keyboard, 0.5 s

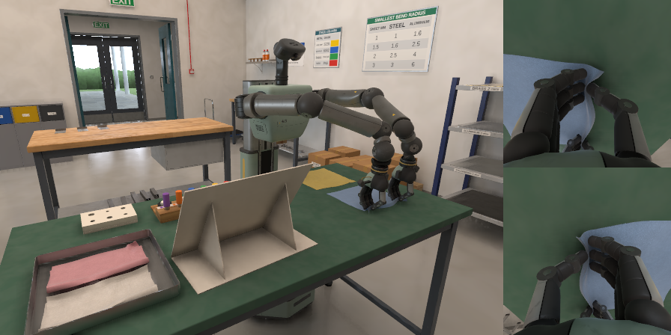R 479 521 1140, -4 100 9, -51 -10 86, 1, tips 0 -8 142, 23 11 145, 0 11 145, -23 10 145. L 630 521 1228, -4 100 8, 50 9 -86, 1, tips 0 8 142, 23 -9 145, 0 -11 145, -23 -10 145. Base. Camera 537, 0 30 95, 100 0 0

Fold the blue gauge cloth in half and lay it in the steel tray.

R> r3 x1 thumb 0 1 0 index 0 -1 0 middle 0 -2 0 ring 0 -1 0 L> r4 w1 x1 thumb 0 -1 0 index 0 2 0 middle 0 2 0 ring 0 1 0
